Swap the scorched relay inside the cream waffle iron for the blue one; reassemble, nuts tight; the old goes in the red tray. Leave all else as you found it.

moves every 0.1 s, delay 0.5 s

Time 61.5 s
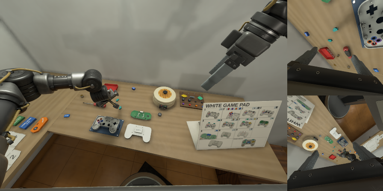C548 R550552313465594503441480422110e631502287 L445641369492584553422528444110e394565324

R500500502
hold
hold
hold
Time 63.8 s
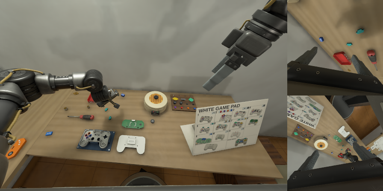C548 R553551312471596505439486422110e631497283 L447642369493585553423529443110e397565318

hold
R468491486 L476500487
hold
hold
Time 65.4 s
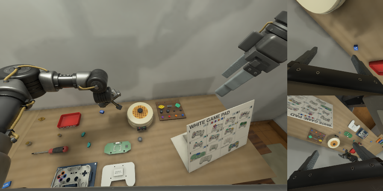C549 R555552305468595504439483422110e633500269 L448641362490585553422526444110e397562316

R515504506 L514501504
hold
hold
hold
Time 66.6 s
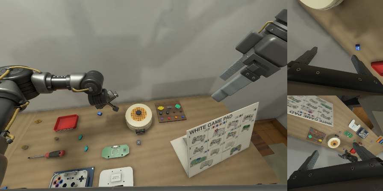C550 R552552299469595504439483422110e630497262 L445642356491584553422527443110e392562307

L507503505
hold
hold
hold
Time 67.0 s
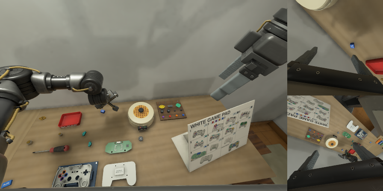C549 R553550303471595506440486422110e636497273 L447640362492584554422529444110e398562318

hold
hold
L502498495
L506501501
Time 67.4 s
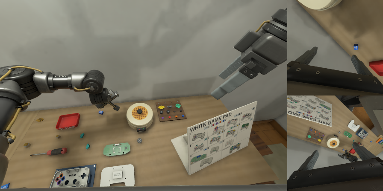C550 R552552302469595504439483422110e631497266 L446641359491585553422527444110e394562311

hold
hold
hold
hold
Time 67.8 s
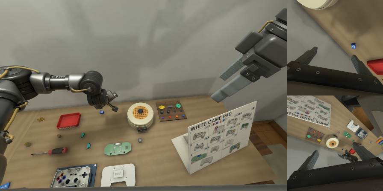C549 R552550301471595505439486422110e634496269 L446640359492584554422529444110e396562314

hold
R495505490501500499460 L493497483495500499500e495496497
R491515499501500499460 L485501480488500498500e487487494
R482529513500500498460 L473507479480500497500e480479491
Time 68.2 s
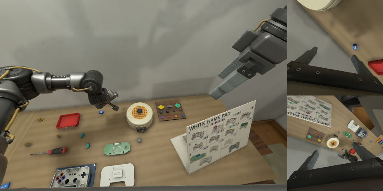C550 R551551302470595504439484422110e631496268 L445641359491584553422528443110e394562312

R475537523499500497460 L465511479474500496500e478484488
R471546529498500496463 L462512478472500495500e479491487
R469550528499500496500 L465510476474500495500e484498489
R470553523499500496500 L473506476479500497500
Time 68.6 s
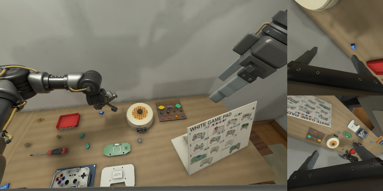C549 R550553301471596505439486422109e631496269 L443641357492586550422526443110e393561313

R470551518500500496500 L481500479485500498500
R470551515501500495500 L491499485492499499500e507497506
R469550514501500495500 Le511499509
R468549515501500495500 L500498493
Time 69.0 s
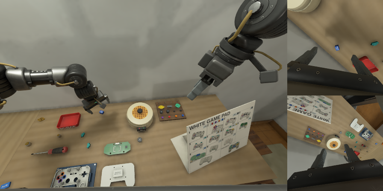C549 R541568311476597503439487422051e622496283 L431645349498598518423510437110e384554307

R468551519500500496500e448536536
R469553525500500496500
R469553529500500496500
R470553528500500496500
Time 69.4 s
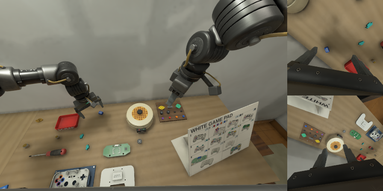C550 R529589317482598502438491422050e604503297 L423646340501600500424500435110e378552299

R470553525500500495500
R470551520500500495500e445540511
R470546515501500496500
R473541513501501496500
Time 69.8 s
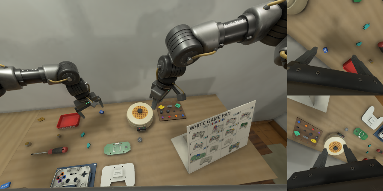C549 R517609329489599502438494422050e584514315 L423645343500600501424501435110e379552304

R478535514500501497500
R485529514500500498500
R490521513500500499500
R497512507
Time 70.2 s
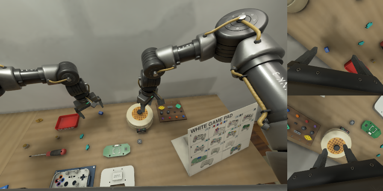C550 R504630337496600500438497422050e563528318 L423645340500600500424500435110e378552300

hold
L502499495
hold
R500498493
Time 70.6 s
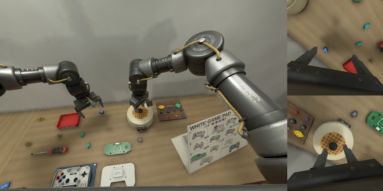C549 R496643345500600500438500422050e548541322 L424645342500600500424501435110e379552304

R500504496
R501513499500501499500 L499502501
R505520501 L502503503
R507521500499502500500
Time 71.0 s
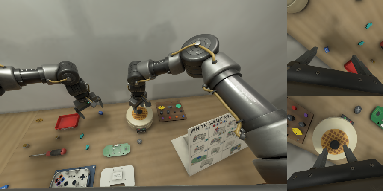C550 R495645344500600500438500422050e545543319 L423645340500600500424500435110e378552300

R507515499
R505509497
R502503496501500500460
R499500494501499499460
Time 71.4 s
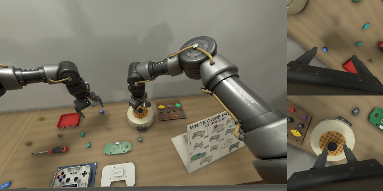C549 R495647347501600501437501422050e546545323 L424645343501600501424501435110e380552306

R498499495500499499460 L497500496
R499500496500499500464
R498500496 L500500498
hold
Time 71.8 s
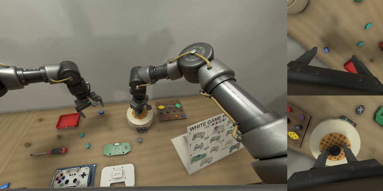C550 R496653345500600500436500423050e544549321 L423645342500600500424500435110e379552303

hold
R499500496 L501500498
hold
hold
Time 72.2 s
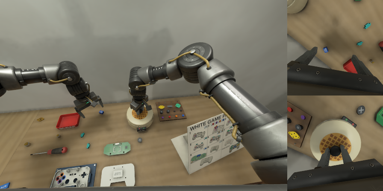C549 R497652346501600501437502423033e545549322 L423645342500600500424500435110e379552304

R500500490
R500500485e498502500
R500500480
R501500478
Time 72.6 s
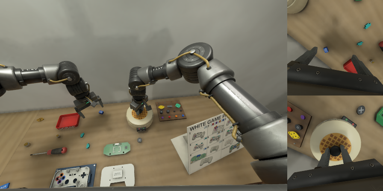C550 R496652346501600501437501423033e545549321 L423645342500600500424500435110e379552303

R501501484
R502500494
L501499495
R501500496
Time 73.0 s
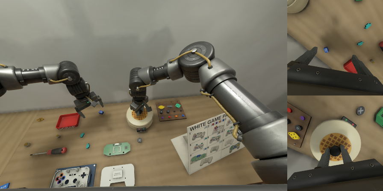C550 R496652343501600502437502423033e545548321 L423645342500600500424500435110e379552303

hold
hold
hold
hold
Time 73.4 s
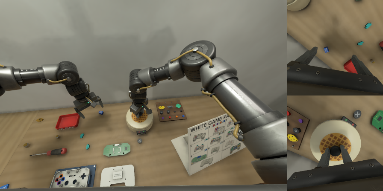C550 R496653339501600500437501422033e546548320 L423645341500600500424500435110e378552301

R501497497
R501491496
R501484496
R503479496
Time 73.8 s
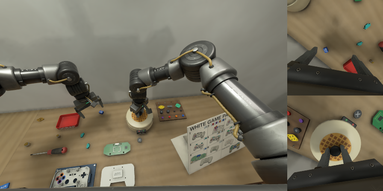C550 R496652341500600502437502422033e546548322 L423645342500600500424500435110e378552303

R508475499
R517472502
R532479507e524484502
R546488511
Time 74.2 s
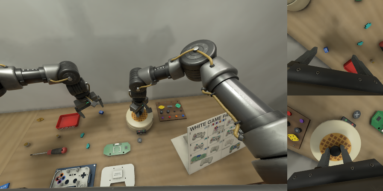C550 R496650341500600500437501422033e546547321 L423645342500600500424500435110e379552303

R557496514
R563499515
R564500515e545499499
R564500514e541499497
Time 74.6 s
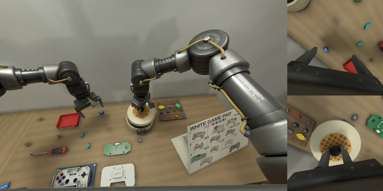C549 R501640342500600501437501422033e551540322 L423645342500600500424500435110e379552304

R562499513
R563498513e540511495
R564499513
R563499513e534516493
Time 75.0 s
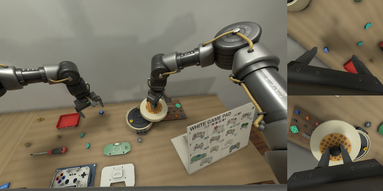C550 R523639348500600500437500422033e568536323 L423645342500600500424500435110e379552303

R564500513e528516493
R563500513
R562500513e517515495
R562500513e512517497
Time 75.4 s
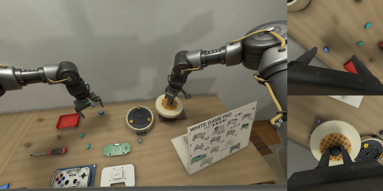C550 R548639353500600500437500422033e589535319 L423646341500600500424500435110e379552302

R560505512
R557511513e498524504
R548518510
R539525507
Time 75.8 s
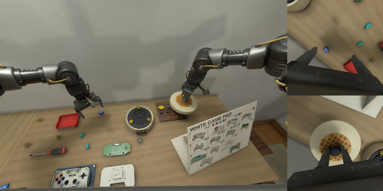C550 R572639360500600500437500422033e606538313 L423645341500600500424500435110e378552302

R526536504
R515542502500500499500
R507543498e472545515
R502537496e472541513
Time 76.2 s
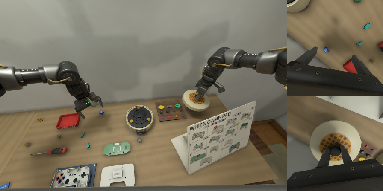C549 R596642367500600500437500422033e615543310 L423645342500600500424500435110e378552304

R499525494
R499513493
R499503493500500500500
R500501491500499500517
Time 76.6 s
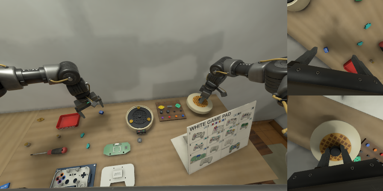C550 R606656369501600500437500422033e615553310 L423645342500600500424500435110e379552303

R495501487499499501500
R491502483
hold
hold
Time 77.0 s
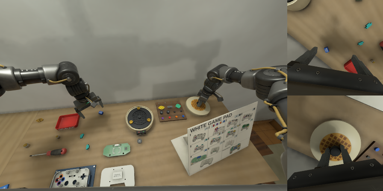C550 R607665368501600500437501423033e614562308 L423646340500600500424500435110e378552300

hold
hold
hold
hold
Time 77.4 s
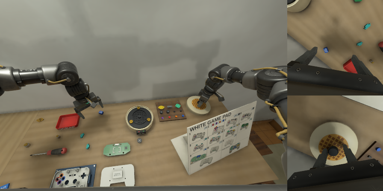C550 R608664370501600502436502423050e614562311 L423645341500600501424501435110e378552303

hold
hold
hold
hold
